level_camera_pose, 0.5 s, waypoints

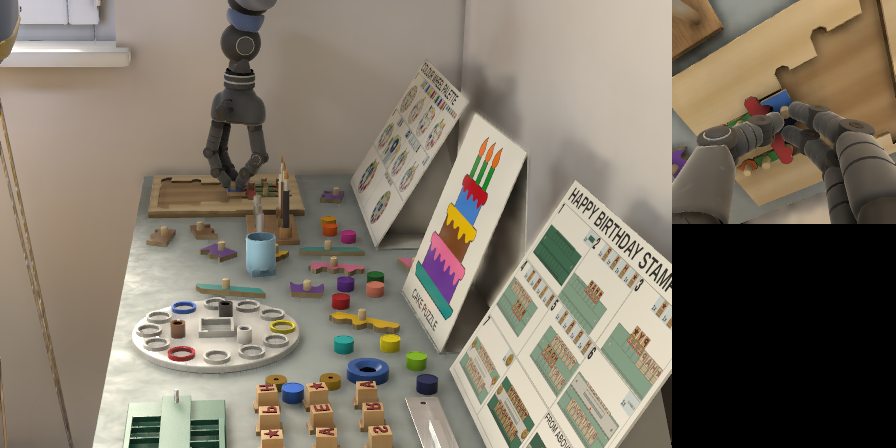R -184 598 2125, -4 100 0, -91 -4 41, 0, tips 0 -12 177, 15 14 178, -15 8 177. Camera 648, 1 31 95, 100 -2 0
R454649781496600500409496541000t500500500i500500500m500500500

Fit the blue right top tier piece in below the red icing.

R455652781496600500409496541000t500503499i500494498
